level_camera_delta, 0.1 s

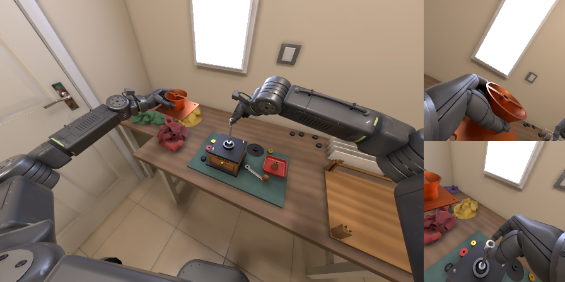R 80 319 434, -43 90 8, 17 0 98, 5, tips 14 26 104, 14 50 106, 5 38 53, -8 36 47, -18 35 43. L -145 283 524, 97 23 -2, -6 15 -99, 60, tips 12 -1 105, 17 -80 106, 3 -68 106, -10 -69 102, -24 -89 85. Base. Camera 573, 0 70 71, 100 0 0

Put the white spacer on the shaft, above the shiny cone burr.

R500506499500500500495t501514496i502486495m500500500r500499500l501499501 L500499500500500500485t501484500i501502501m501513497r500500500l500500500 B500500500
